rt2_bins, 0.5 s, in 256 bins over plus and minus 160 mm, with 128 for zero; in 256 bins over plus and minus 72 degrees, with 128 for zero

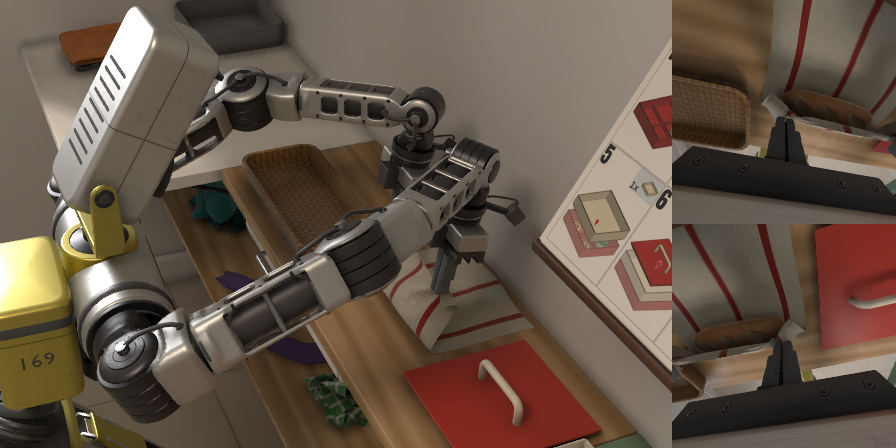R 526 -71 96, -18 0 -98, 1 -100 0, 1. L 524 101 97, -18 0 -98, 0 -100 0, 1. Base. Camera -79 -1199 1045, 30 78 -55, 94 -35 1

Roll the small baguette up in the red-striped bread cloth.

0 151 128 100 128 128 128 255 152 129 100 128 128 128 255 128 128 128
